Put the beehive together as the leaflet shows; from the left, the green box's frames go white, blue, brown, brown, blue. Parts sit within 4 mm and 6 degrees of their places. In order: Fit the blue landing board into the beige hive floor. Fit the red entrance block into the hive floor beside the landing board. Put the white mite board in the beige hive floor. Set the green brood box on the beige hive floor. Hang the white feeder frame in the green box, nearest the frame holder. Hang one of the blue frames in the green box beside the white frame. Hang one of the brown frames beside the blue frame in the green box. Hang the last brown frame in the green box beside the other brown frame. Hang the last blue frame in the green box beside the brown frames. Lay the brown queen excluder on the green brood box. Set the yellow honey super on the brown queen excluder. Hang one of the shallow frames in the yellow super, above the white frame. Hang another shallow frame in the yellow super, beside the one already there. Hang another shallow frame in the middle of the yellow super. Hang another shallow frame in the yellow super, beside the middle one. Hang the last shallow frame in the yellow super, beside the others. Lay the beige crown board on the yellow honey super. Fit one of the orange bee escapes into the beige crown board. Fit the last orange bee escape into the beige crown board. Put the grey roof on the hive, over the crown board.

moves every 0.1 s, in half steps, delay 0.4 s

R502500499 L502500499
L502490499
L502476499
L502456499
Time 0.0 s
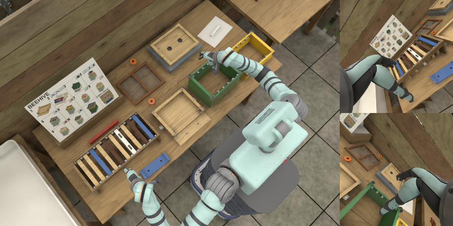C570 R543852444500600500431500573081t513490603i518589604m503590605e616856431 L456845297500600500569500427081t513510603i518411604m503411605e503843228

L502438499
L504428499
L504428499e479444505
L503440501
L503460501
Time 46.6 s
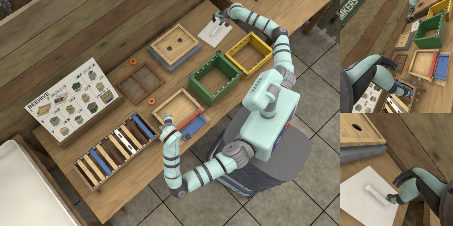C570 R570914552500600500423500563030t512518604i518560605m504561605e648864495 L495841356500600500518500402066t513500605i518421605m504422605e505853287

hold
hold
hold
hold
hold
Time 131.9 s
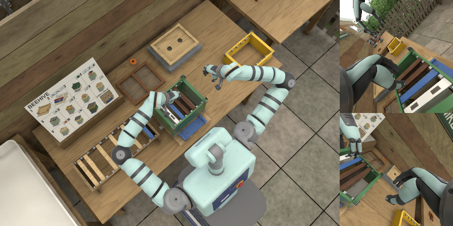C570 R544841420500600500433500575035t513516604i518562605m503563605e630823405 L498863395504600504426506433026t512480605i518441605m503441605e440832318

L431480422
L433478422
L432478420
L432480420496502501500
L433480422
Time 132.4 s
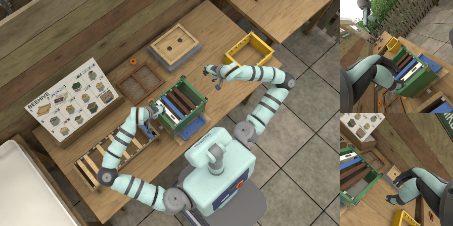C570 R544841420500600500433500575035t513516604i518562605m503563605e630823405 L477856371502600503426504433026t512480605i518441605m503441605e427829289

L433480422
L431480422496500501500
L431478422
L433480422
L433480424496500501500
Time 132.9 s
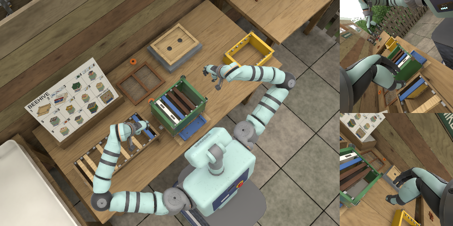C570 R544841420500600500433500575035t513516604i518562605m503563605e630823405 L459850350502600502426503433026t512480605i518441605m503441605e425828264

L435480427
L448484440
L464490457499500503500
L478496474
L489498487
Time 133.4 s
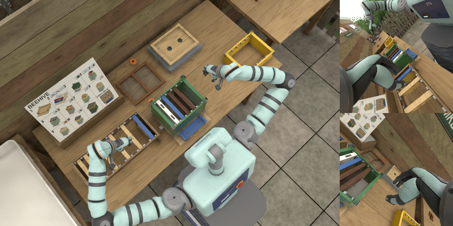C570 R544841420500600500433500575035t513516604i518562605m503563605e630823405 L440844328501600501426502433026t512480605i518441605m503441605e430825246

L496500495
hold
L501500497
hold
hold
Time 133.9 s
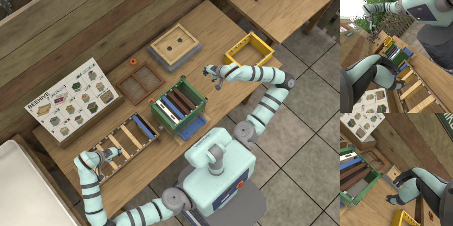C570 R544841420500600500433500575035t513516604i518562605m503563605e630823405 L432842320500600501426501433026t512480605i518441605m503441605e432825242

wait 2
L504500501
hold
L502502499
hold
L501500497
hold
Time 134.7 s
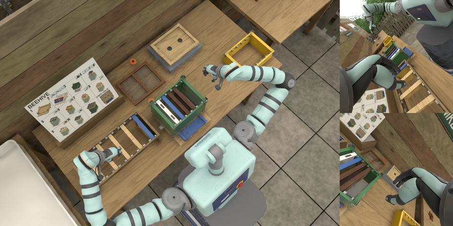C570 R544841420500600500433500575035t513516604i518562605m503563605e630823405 L433842320500600500426500433026t512480605i518441605m503441605e432825242

R495502498498496501500
R476510498494486500500
R452520495487472500500e462512532
R427530491484458501500e445518542
R401536483482446504500e421526553
R381546473481436507500e399534556
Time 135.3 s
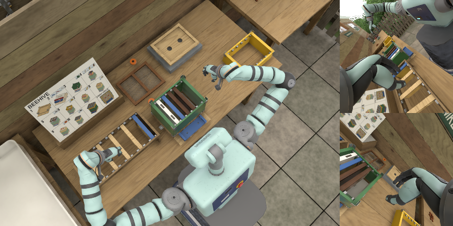C570 R543841420499600499431501573035t513516604i518562605m503563605e628825407 L433842320500600500426500433026t512480605i518441605m503441605e432825242

R363554458484428508500e380534552
R351562441489426510500e361528539
R345570424493426511500e350526524
R349578410500428513500e348522506
R360582402505432515500e352516488
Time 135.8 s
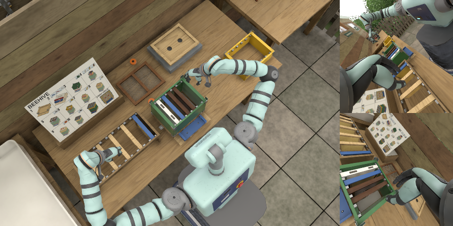C570 R517851415503598482405508531035t513516604i518562605m503563605e603832421 L433842320500600500426500433026t512480605i518441605m503441605e432825242

R377582401510440516500e364514473
R395578405514448516500e379510463
R418568416518456515500e399506459
R439556432515464514500e423504461
R460540450512476511500e447504470
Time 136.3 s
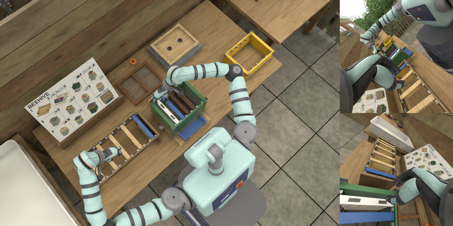C570 R476872392507598484407501464035t513516604i518562605m503563605e562837420 L432842320500600500426500433026t512480605i518441605m503441605e432825242

R480524473509486507500e471504483
R495510491
hold
hold
hold
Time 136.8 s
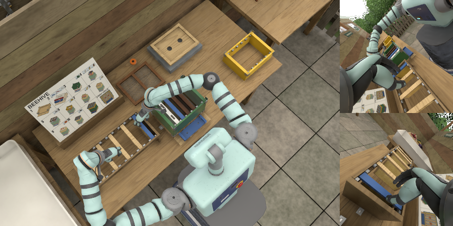C570 R458888374500600498425499434035t513516604i518562605m503563605e543838411 L432842320500600500426500433026t512480605i518441605m503441605e432825242

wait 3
R503498501
hold
R502500499
hold
hold
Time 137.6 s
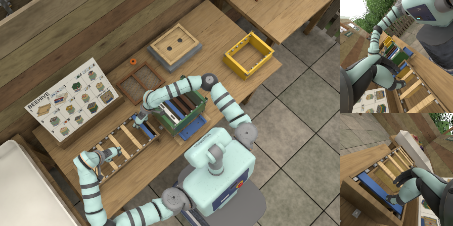C570 R457888374499600499425499433035t513516604i518562605m503563605e543838411 L432842320500600500426500433026t512480605i518441605m503441605e432825242

R502516499t500505500i500496500m500495500
R502534499i500497500m501498500
R504546499t500502500i500499500
R504546499498500501500t500502500i500499500m500499500
R502536499t501509498i500494499m500496499
R502524499500500500500t500501500i500499500m500499500
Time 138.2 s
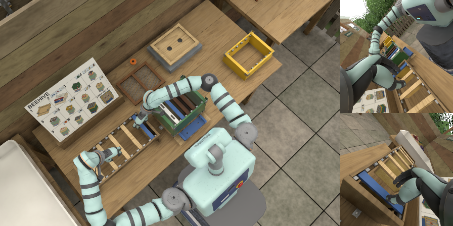C570 R457892374499600499426499433029t513519604i518560605m503560605e543840411 L432842320500600500426500433026t512480605i518441605m503441605e432825242

R502514499t500507498i500495499m500498499
R501506497t499497501i500502501m500500501
R502506499t499496501
hold
Rt500496501
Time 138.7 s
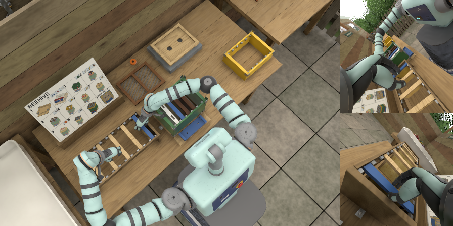C570 R457900374499600498426498433022t513523604i518557605m504558605e542846411 L433842320500600500426500433026t512480605i518441605m503441605e432825242

Rt500496501
Rt500498501i500496500m500496500
Rt500499500i500494500m500494500
Ri500493500
Rt500499500i500493500m500494500
Rt501503499i500497499m500498499
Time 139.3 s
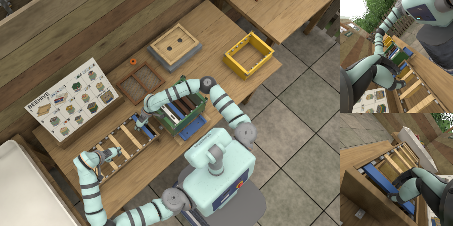C570 R457900373499600499426499433024t512522604i518558606m504558606e542846411 L432842320500600500426500433026t512480605i518441605m503441605e432825242

Rt501510498i500494497m500497498
Rt502517495i499491496m500496497
Rt502518495i499489496m500495497
R504498501m500494498
R504484499t501516495
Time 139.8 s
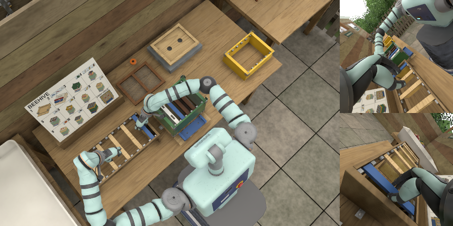C570 R457900373499600499426498433019t513522604i518553606m503553606e542846411 L432842320500600500426501433026t512480605i518441605m503441605e432825242

R502466499
R502442499e504458499
R502422499e503450497
R502410499
R502406499
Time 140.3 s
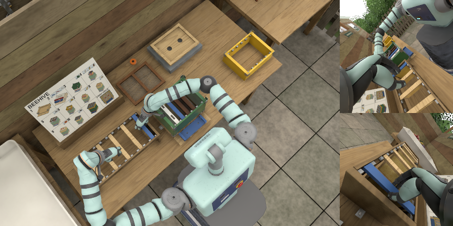C570 R457897374499600499425498433017t512524604i517553605m503553605e543844411 L432842320500600500426500433026t512480605i518441605m503441605e432825242

R503406501
R502406499
R502406499e499450484
R502406499e498452482
R502412499e498460482
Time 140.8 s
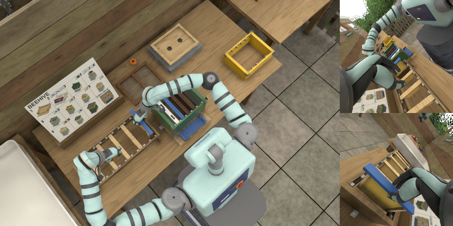C570 R457873374499600499426498433017t512524604i517553605m503553605e544830410 L432842320500600500426500433026t512480605i518441605m503441605e432825242

R502422499e488478483
R502442499e490492489
R502466499e494500494
R502480499e494502496
R502490499e497506499
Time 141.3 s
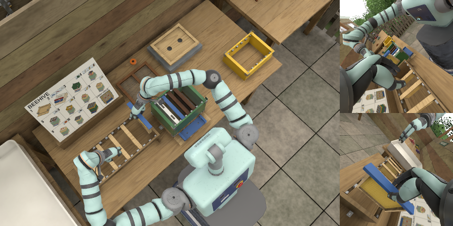C570 R457848374499600499426498433017t512524604i517553605m503553605e543819405 L432842320500600500426500433026t512480605i518441605m503441605e432825242

hold
hold
hold
B501497498
B503489493
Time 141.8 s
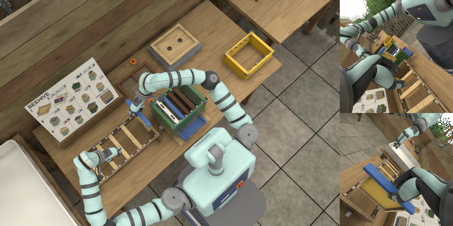C570 R457842374499600498426498433017t512524604i517553605m503553605e542819405 L432842320500600500426500433026t512480605i518441605m503441605e432824242

B505477487
B508465480
R511500509 B510456474
B511448469
B512442466
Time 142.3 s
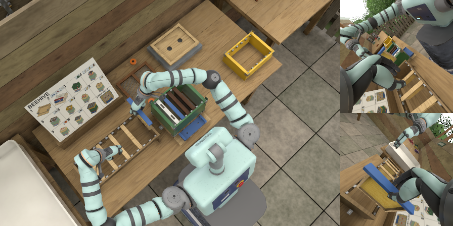C570 R459842377499600499425499434017t512524604i517553605m503553605e544819407 L434842323501600501425501434026t512480605i518441605m503441605e433824245

B513440464
B513440464
B512442466
B512446468
B510453472
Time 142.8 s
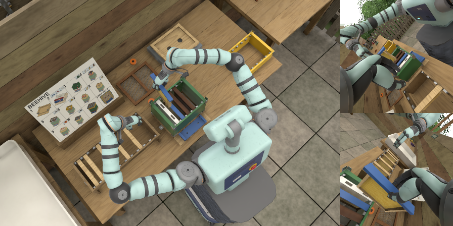C570 R492843415499600499417498445017t512524604i517553605m503553605e580819434 L460842365500600500417500444026t512480605i518441605m503441605e449824288

B508463478
B506474484
B504485491
hold
hold
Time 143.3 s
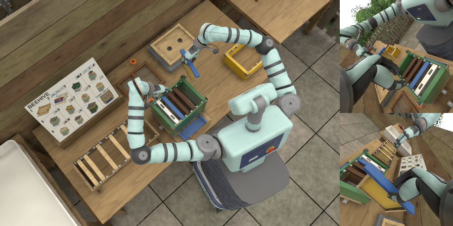C570 R525843445498600498411498454017t512524604i517553605m503553605e614819453 L487842399500600500411500454026t512480605i518441605m503441605e466824323

hold
hold
hold
hold
Rt500516495
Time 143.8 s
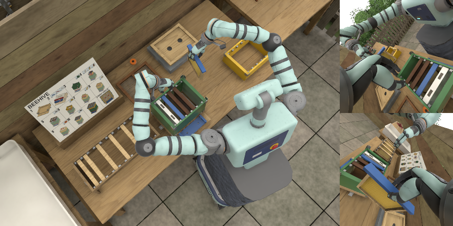C570 R528842448499600499410498456017t512524604i517553605m503553605e618819455 L490842402500600500410501455026t512480605i518441605m503441605e469824327

hold
hold
hold
R497498480500494500500
R491494456500488500500
